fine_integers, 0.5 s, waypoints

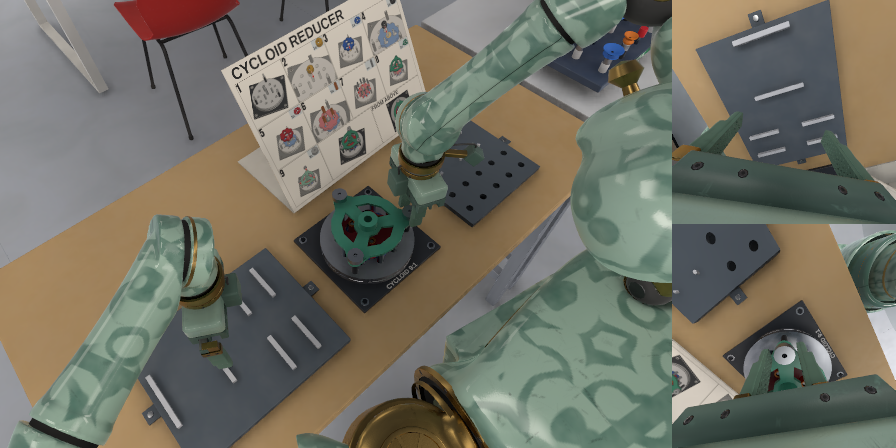R 423 -20 92, 0 0 -100, -99 15 0, 35. L 376 347 116, 1 0 -100, 96 -29 1, 110. Base. Camera 66 308 754, 50 -25 -83, -48 -88 -2
42274,-2016,9207,-20457,23818,1,3544,37626,34679,11616,25239,18676,127,10951,0,0,0

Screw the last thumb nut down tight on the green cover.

42201,-2016,9106,-27156,15793,6,3544,37651,34673,11613,25240,18677,128,10951,-2,9,3
